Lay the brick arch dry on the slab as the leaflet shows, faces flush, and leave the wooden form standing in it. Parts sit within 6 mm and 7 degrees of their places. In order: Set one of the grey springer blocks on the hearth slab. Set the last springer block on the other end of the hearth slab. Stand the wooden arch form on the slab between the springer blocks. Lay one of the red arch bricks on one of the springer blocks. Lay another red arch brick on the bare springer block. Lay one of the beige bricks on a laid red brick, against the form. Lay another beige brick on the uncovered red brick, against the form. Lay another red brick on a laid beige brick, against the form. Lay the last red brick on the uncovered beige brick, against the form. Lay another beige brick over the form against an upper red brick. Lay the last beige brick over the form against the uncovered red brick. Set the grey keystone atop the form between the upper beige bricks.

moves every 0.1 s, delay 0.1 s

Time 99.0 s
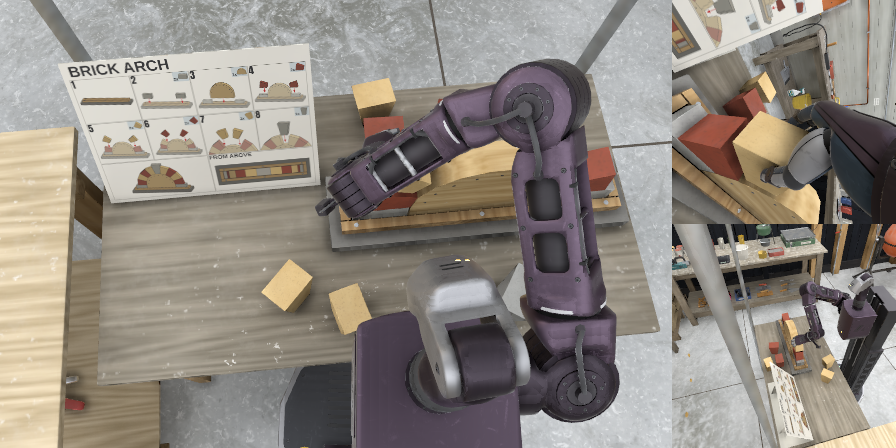C572 R524725350550587504490501600048t514511605i518572606m503572605r489571602l477567591e554640330

hold
R500499499
R500502499500499498500
R502506499500498497500
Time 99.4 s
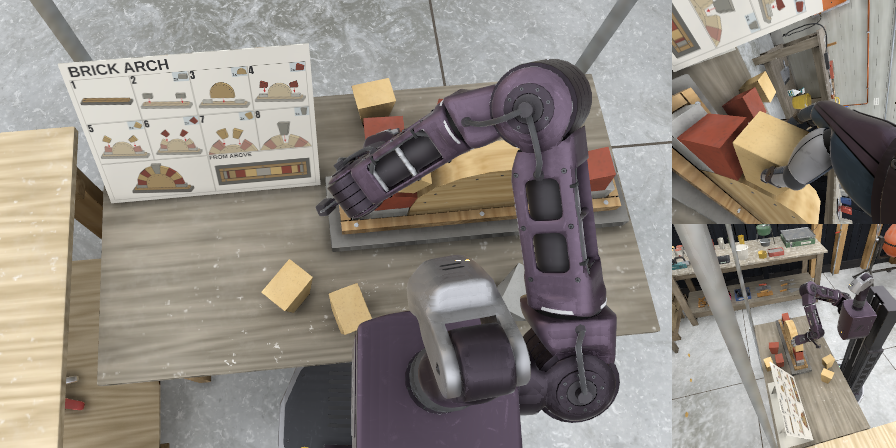C572 R524725350549587504490501600048t514510605i518572606m503572605r490572602l477567591e554640330

R503510499500498497500
R503511499499499497500
R502509499
R501506499
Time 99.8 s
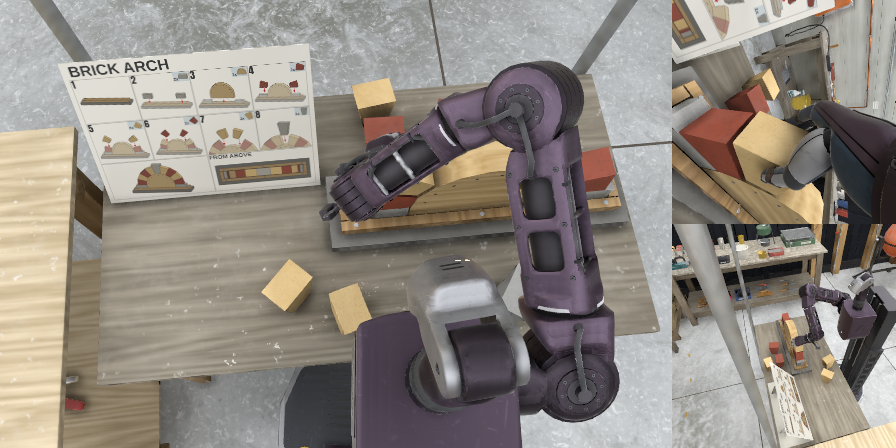C572 R525729350552585505488502599048t514510605i518572606m503572605r490572602l477567591e553642331

R501502499
hold
hold
R500500499t498523495i499487499m500492499r500497500
Rt499500500i500499500m500499500r500499500
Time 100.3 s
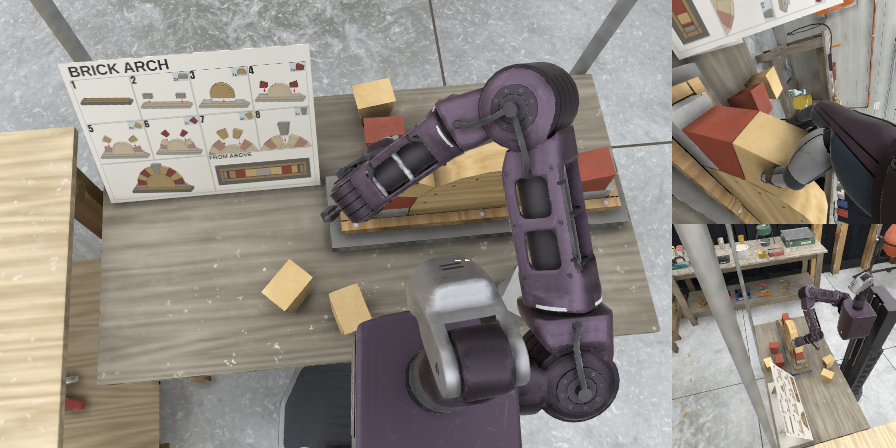C572 R526731350553585504488502599048t514510605i518572606m503572605r490572602l477567591e553644332

Rt500498500i500502500m500502500r500502500l500502500
Rt500496500i500504500m500504500r500504500l500504500
Rt500487499i500510500m500510500r500511500l500512499
Rt500487499i500512500m500512500r500511500l500511498
